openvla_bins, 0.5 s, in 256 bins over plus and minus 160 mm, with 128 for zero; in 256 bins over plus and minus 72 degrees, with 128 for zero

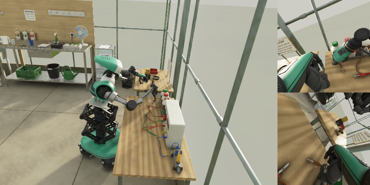R 183 59 2204, 27 83 49, -18 -45 87, 14, tips 17 27 106, 17 67 108, 6 44 74, -10 40 66, -22 39 60. L 64 -100 2203, 22 95 19, -95 26 -17, 14, tips 18 -26 106, 17 -67 108, 7 -43 74, -10 -40 66, -22 -39 59. Base. Camera 1111, 5 -89 -45

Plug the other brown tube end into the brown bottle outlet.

130 136 133 128 127 129 36 128 128 128 128 128 128 128 128 128 128 128 128 128 128 128 128 128 128 128 128 128 37 128 128 128 128 128 128 128 128 128 128 128 128 128 128 128 128 128 128
